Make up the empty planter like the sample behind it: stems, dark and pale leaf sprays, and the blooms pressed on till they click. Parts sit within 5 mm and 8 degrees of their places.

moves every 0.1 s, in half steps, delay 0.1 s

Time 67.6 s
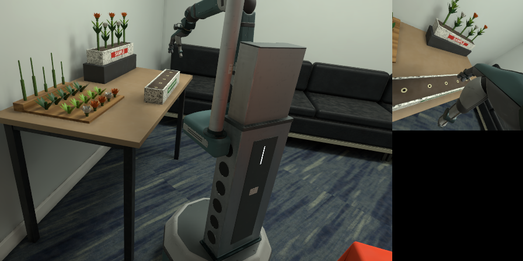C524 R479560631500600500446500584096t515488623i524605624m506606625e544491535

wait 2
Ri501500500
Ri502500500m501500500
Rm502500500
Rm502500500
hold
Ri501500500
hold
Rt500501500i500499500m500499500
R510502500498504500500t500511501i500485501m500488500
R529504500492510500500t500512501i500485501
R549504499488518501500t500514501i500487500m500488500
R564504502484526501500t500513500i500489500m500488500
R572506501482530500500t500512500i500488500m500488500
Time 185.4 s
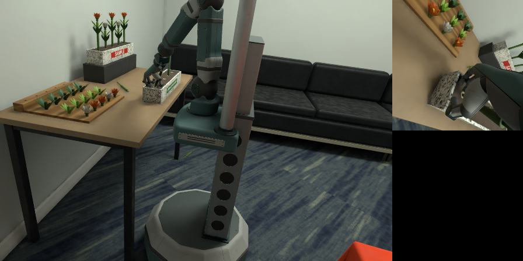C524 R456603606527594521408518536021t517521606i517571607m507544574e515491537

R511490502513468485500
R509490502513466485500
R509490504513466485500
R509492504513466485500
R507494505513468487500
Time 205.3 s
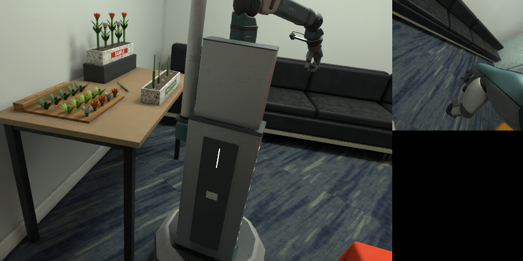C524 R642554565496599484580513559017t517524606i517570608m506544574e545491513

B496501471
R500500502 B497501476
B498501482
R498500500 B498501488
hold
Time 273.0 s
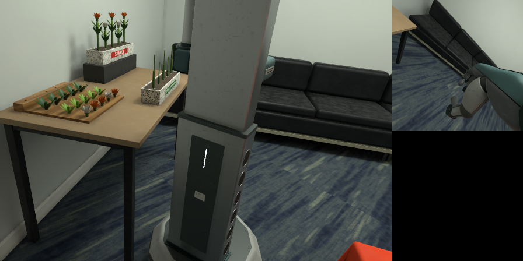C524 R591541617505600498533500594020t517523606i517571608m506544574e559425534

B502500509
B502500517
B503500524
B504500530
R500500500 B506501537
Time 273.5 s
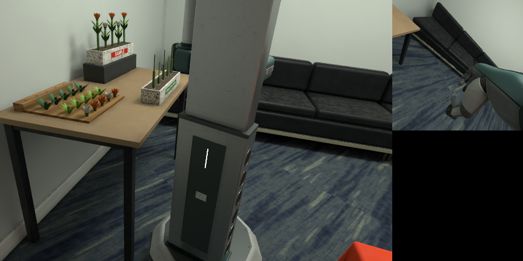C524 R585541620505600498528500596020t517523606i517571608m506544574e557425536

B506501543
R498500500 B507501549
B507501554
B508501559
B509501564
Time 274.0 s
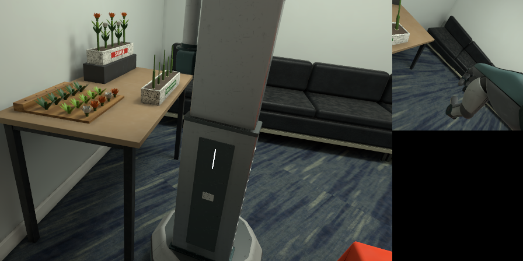C524 R567541628505600499513500599020t517523606i517571608m506544574e553425540

B509501568
R498500500 B510501572
B510501576
B511501579
B511501582
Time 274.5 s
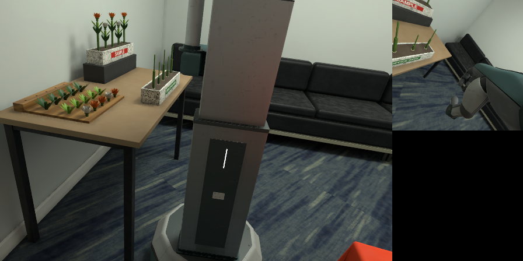C524 R536541635505600500487500599020t517523606i517571608m506544574e544425546

B511501584
B511501586
B512502587
B512502588
B512502587
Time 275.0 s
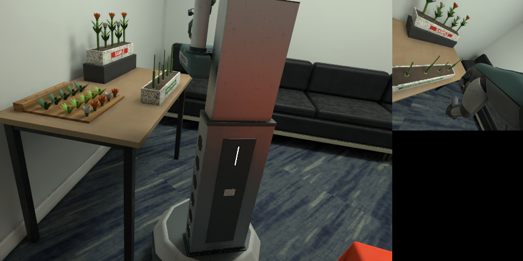C524 R493541631505600502454500589020t517523606i517571608m506544574e529425551

B512502586
B511502585
B511502583
B511502582
B511502580
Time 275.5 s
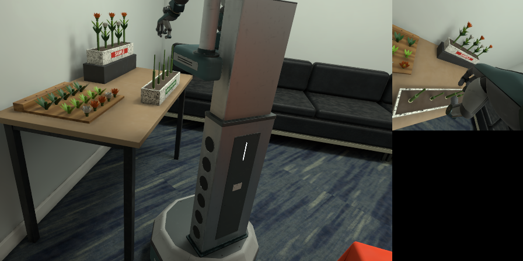C524 R456541615504600503429500570020t517523606i517571608m506544574e516425550

B510502577
B509502573
B509502569
B508502565
B508502561
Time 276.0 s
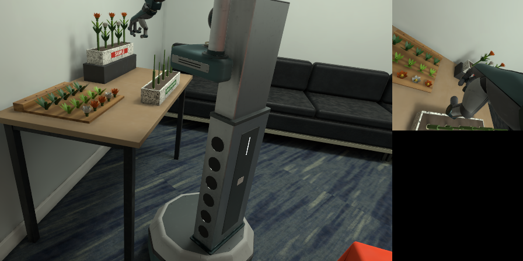C524 R432541595503600504414500551020t517523606i517571608m506544574e508425547

R500500500 B507502556
B506502551
B505502544
B505502539
R500500500 B504502532
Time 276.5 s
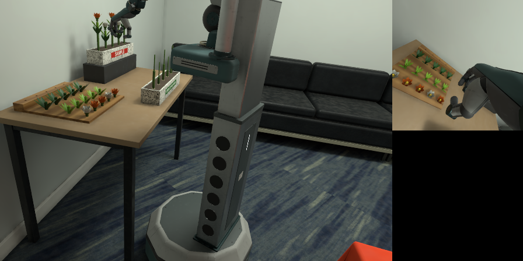C524 R416541574502600505405500531020t517523606i517571608m506544574e499425543

R500500502 B503501526
B502501520
B501501515
hold
hold
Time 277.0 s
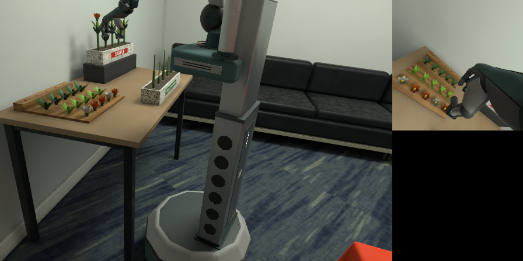C524 R412541566501600505403500525020t517523606i517571608m506544574e497425541

hold
Rt500499500i500501501 B500500500
Rt500496507i500506509m499500509
Rt501485516i501518517m499505528
Rt502474517i503528515m499532546
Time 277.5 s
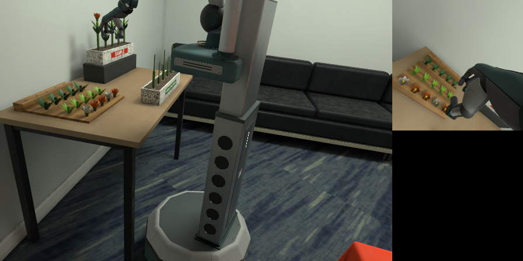C524 R412541566501600505403500524022t517521608i517573611m506543576e497425541

Rt499471509i504525506m502554540
Rt499481502i503509501m503550523
Rt497490498i503504499m500535505
Rm500517500
hold
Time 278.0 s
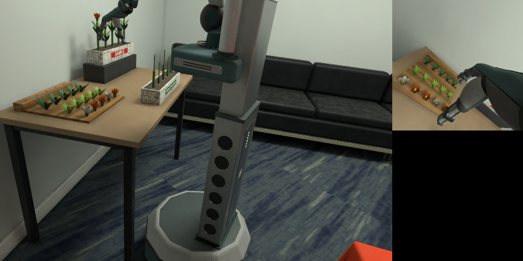C524 R412542566501600505403500524096t516489623i522604625m507600626e497425541

Ri501501500
hold
hold
hold
hold
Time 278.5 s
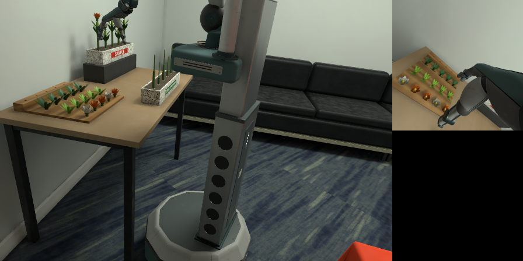C524 R412541566501600505403500524096t515488623i524606624m507606625e497425541

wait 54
R481518498500498500500t500508502i500496501m500496500
R462538496500496500500t500518502i500488501m500488500
R439560493500496500500i500487501
R426570490498496500500t500512500i500489500m500488500
R420576489498496500500t500510500i500489500m500488500
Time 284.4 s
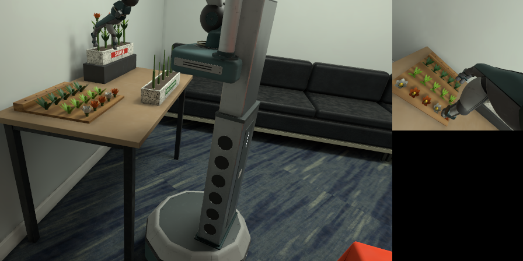C524 R403551565502600505402501522075t515504625i524593626m507595625e487428543

R418576489498496502500t500511500i500489500m500488500
R416576490498496502500t500512500i500489500m500488500
R415574488t500510500i500489500m500488500
R415574488497498503500t500509500i500488500m500488500
R416574490t500509500i500487500m500488500
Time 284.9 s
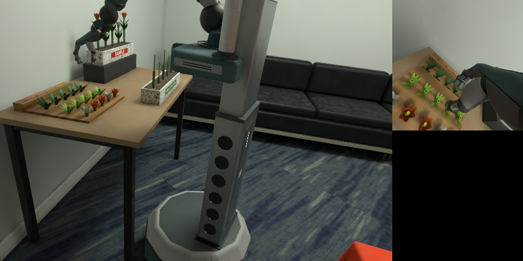C524 R379572561501600502402501518039t515520625i524574626m507574626e459449547

R416576490498498502500t500500499i500498500m500499500
R418576489498498502500t500505499i500496499m499496499
R418578489t500501500m500498500
R420578491498498502500t500505499i500495499m500495499
R426578492t501508498i500495499m500496499
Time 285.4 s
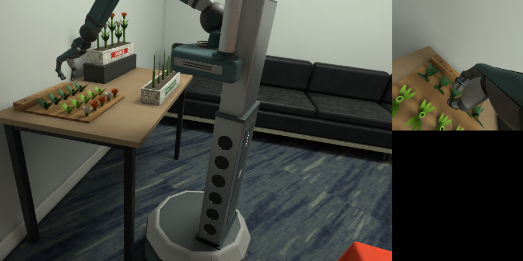C524 R359591559501600501401501517027t515526624i524567625m506568625e445467547

R437572491t500501500i500501500m500499500
R454556494498500502500t500502500i500501500m500499500
R472540496t499497501i500502501m500501501
R487520499t500502500i500498500m500498500
R496508499500498502500t500500501i500501500m500499500
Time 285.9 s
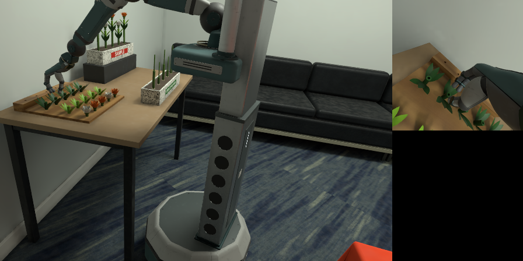C524 R347606557501600500401501516022t515529624i524566625m506566625e437489547

Rt500505499i500499499m500497499
Rt500501500i500500501m500499500
R500498502500500500500t500499500m500501500
hold
hold
hold
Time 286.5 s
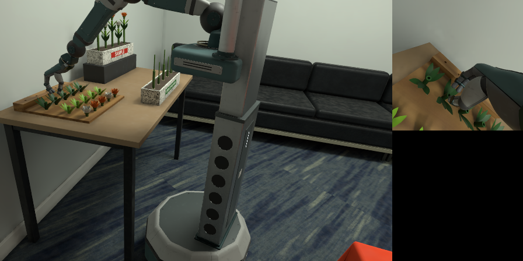C524 R347606557500600500401500515020t515530624i524565626m506565625e437490547

R500514500
R498528500
R498534500
R498526500
R502516500
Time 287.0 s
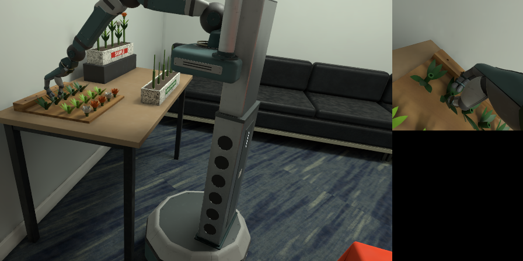C524 R346611557500600500401500516021t515529624i524565626m506565625e436495547

hold
Rm500500501
R500504500t500498501
hold
Rt499501501i500495500m500497500
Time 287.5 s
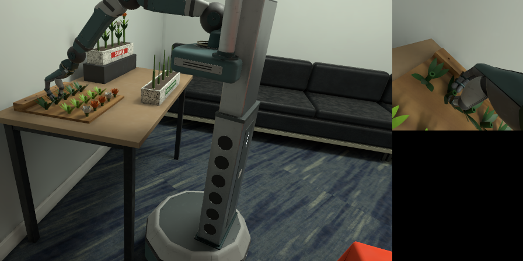C524 R346612557500600500401500515018t516531624i524564626m506564625e436496547

Rt500503501i500494500m500495500
Rt500504500i500494500m500495500
Rt500506500i500493500m500495500
Rt500506500i500494500m500495500
Rt500501500i500494500m500494500
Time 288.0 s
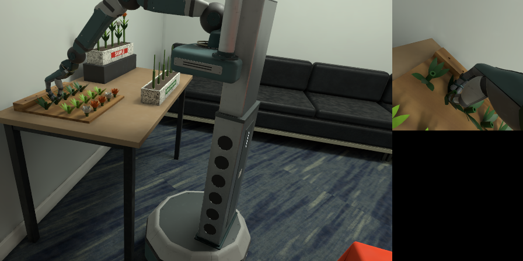C524 R347613557500600500401500516008t515535625i524557626m506558626e436496547

Rt500504498i500497498m500499499
Rt501509497i499496498m500498498
R500498500t501511496i499497498
R500482500i499496498m500496498
R500464500i499495498
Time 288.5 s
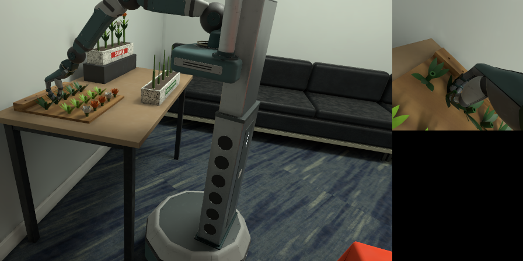C524 R347612557500600500401500515005t515536624i524555626m507557625e436496547

R505454503t502508498
R511452506500502500500
R524446517500504500500
R539440530500506500500
R555442547500510500500
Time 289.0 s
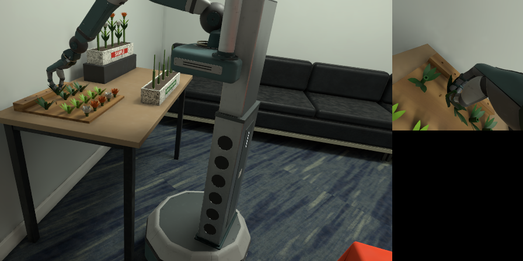C524 R351598561499600500402499518005t515536624i525555626m507557625e440481548

R567448561500512498500
R573456572500516498500
R574462578500516498500
R577468579500518498500
R578470583500518500500
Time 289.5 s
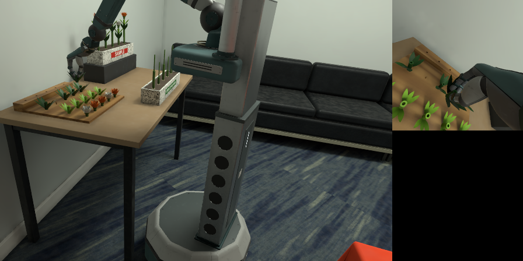C524 R370587579500600500405500531005t515536624i525555626m507557625e449464557

R578472585500520500500
R576474586500520498500
R576474584500520498500
R576476586500520498500
R576476586500520500500
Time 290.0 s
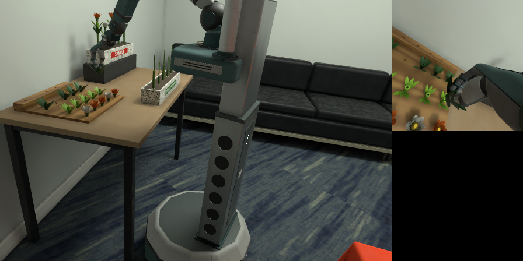C524 R387580598500600500411500547005t515536624i525555626m507557625e458456564

R577476588500522500500
R576476586500522500500
R578476585500522498500t503509497m499496498
R578474585502522498500
R578474585502522500500
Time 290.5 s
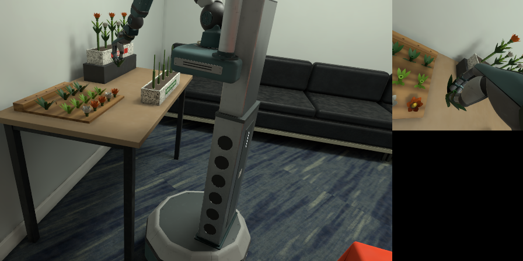C524 R407574619500600499423500563005t516536624i525555626m507557625e469449572

R576474586500522500500
R578472585500522498500
R578472585500522498500
R580472585502522500500
R580474583502522500500
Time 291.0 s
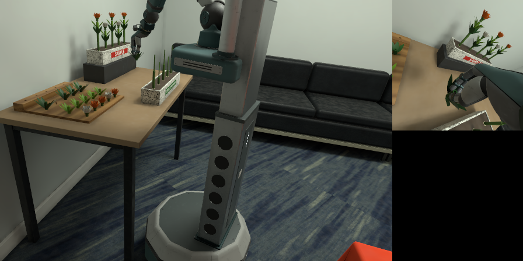C524 R428566643500600500438500579004t516537624i525555626m506556625e483445580

R582474582500522500500
R584476582500522500500
R585478580500520500500
R587482579500520500500
R589486577500520500500t502508498i498494498
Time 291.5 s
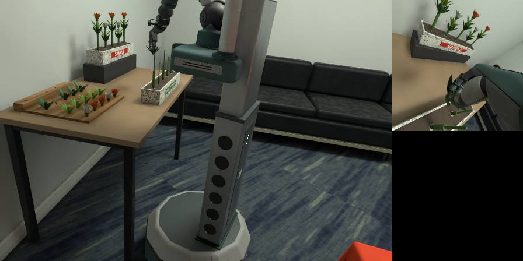C524 R449560664500600500455500589004t516537624i525555626m506556625e493444585

R583492568500518500500
R572498558500516500500
R553502544502512500500
R537504531502508500500
R522504518
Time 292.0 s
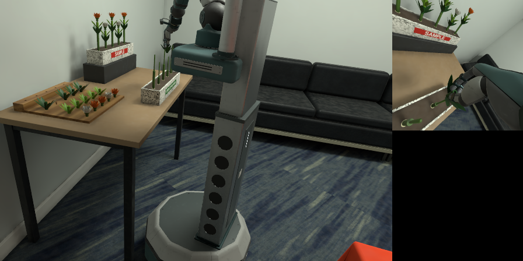C524 R464560677500600500467500594005t516536624i524555626m506556625e499447591

R512502510
R507500505
hold
R502500502
hold
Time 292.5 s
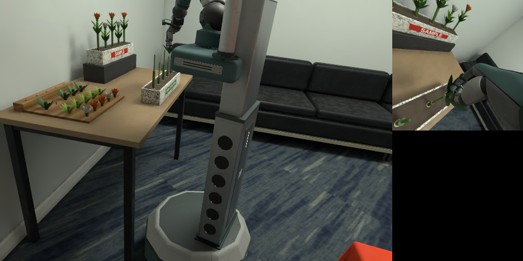C524 R466560679500600500467500595005t516536624i524555626m506556625e500447592

R500500500
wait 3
R498514498500504502500
R495526497499506506500
R495528497
R498520498
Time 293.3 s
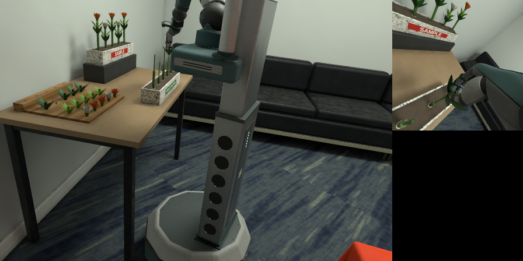C524 R465564678498600500470499595005t516536624i524555626m506556625e499449593

R500516500
R500514500
hold
Rt501509498i498493498m500498500
hold
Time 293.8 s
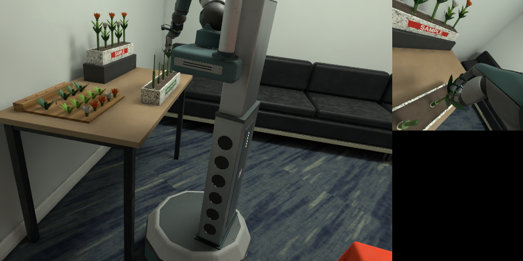C524 R465567678498600500470499595005t516536624i524555626m506556625e498451595

hold
hold
R500546500t501506498i499495498
R500588500t500502499i500498499m500499499
R500598500t500499500i500501500m500501500
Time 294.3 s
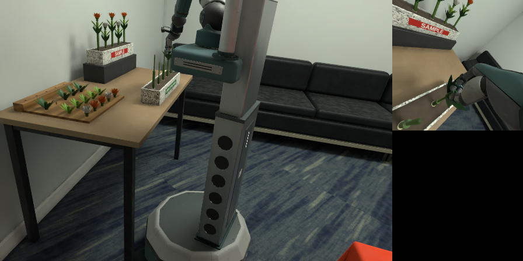C524 R465576678498600500470500595005t515536625i524555626m506557626e497456599

R500576500t500497500i500504500m500504500
R502542500t500495500i500505500m500506500
Rt501484499i499517499m500517499
Rt500487500m500513500
R500496498t500489500i500512500
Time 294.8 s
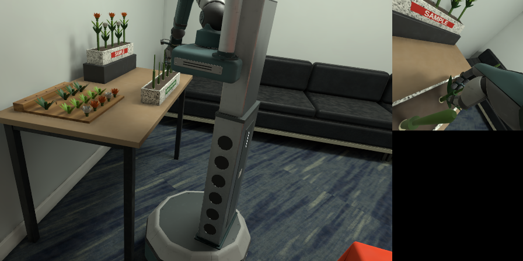C524 R465586679498600500470499595021t516530624i524564625m506567625e496463603

R500482498500500500500t499489501i500509501m500505501
R500464498t499489501i501507501
R496456501m500501500
R488462501502498500500t499500500i500499500m500499500
R478480503506494501500t500503500i500497500
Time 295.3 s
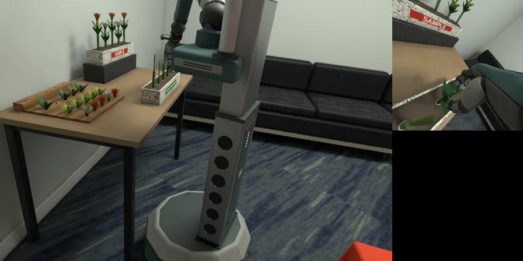C524 R465579678497600501470499595042t515518624i524575626m506574626e496458600

R468492505509492502500
R468502503509494502500
R470508504509494502500
R474518504511494502500
R477524505509494502500
